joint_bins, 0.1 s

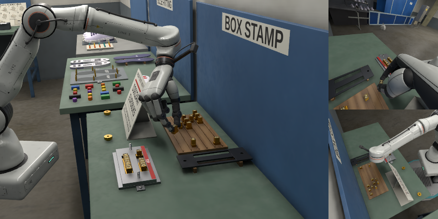R joints -20 28 80 -68 109 122, 657 58 100, 34 -12 -93, -55 -83 -10, 2, tips 21 50 177, 23 83 178, 9 63 95, -14 59 84, -31 58 76. Torso joints 356. Base. Camera 810 -1025 563, -15 92 -35, 99 15 -4

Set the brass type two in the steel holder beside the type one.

134 124 135 132 132 142 1 128 128 128 128 128 128 128 128 128 128 128 128 128 128 128 128 128 128 128
